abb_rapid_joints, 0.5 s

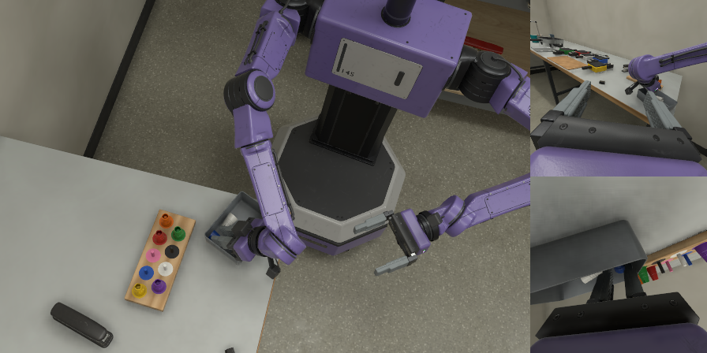R joints 102 3 49 56 -42 -126 -163, 597 -203 34, -6 -73 -69, 96 -22 16, 23. L joints 106 71 60 124 113 -14 -22, 550 125 176, 68 -73 -7, -73 -68 -5, 94. Torso joints 645. Camera 1102 -16 1530, -42 -9 -90, -35 93 7
T_ROB_R: MoveAbsJ [101.5,3.1,49.4,56.2,-42.1,-126.2,-163.5], vmax, fine, tool0;
T_ROB_R: g_MoveTo 22.7;
T_ROB_L: MoveAbsJ [106.0,71.5,60.3,124.0,112.9,-13.5,-22.0], vmax, fine, tool0;
T_ROB_L: g_MoveTo 94.0;
Set_torso [644.9];

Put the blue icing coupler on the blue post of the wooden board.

T_ROB_R: MoveAbsJ [101.1,3.0,49.4,56.0,-42.5,-125.8,-163.7], vmax, fine, tool0;
